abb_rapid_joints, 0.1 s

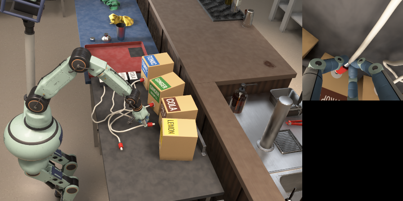R joints 14 28 99 19 28 -125, 561 -118 80, 33 3 -94, -10 99 0, 4, tips 0 -17 145, 1 3 146, -7 5 141. Torso joints 261. Base. Camera 194 -1452 1504, 21 72 -67, 97 -23 7
MoveAbsJ [14.4,27.9,98.9,18.6,27.7,-125.0], vmax, fine, tool0;
g_MoveTo 3.5;
Set_thumb [0.0,-17.3,145.3];
Set_index [1.4,3.3,145.5];
Set_middle [-6.9,4.8,140.9];
Set_torso [260.8];
Set_base [0.0,0.0,0.0];

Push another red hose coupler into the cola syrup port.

MoveAbsJ [12.9,31.8,95.2,18.0,27.0,-123.1], vmax, fine, tool0;
g_MoveTo 41.5;
Set_thumb [0.0,17.2,120.5];
Set_index [-37.3,-21.4,97.7];
Set_middle [22.7,-13.4,111.1];
